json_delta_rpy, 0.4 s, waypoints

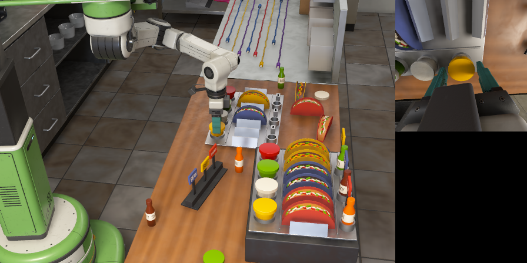R 650 79 878, 0 0 -100, -9 -100 0, 67. Base. Camera 595 -1459 1917, -1 82 -57, 100 -2 -4

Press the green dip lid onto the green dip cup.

{"arm": {"position": {"x": -1.4, "y": -25.4, "z": 56.2}, "rotation": {"roll": 0.0, "pitch": -0.1, "yaw": 0.0}}, "base": {"forward": 0.2, "left": -0.2, "turn_left": 0.0}}
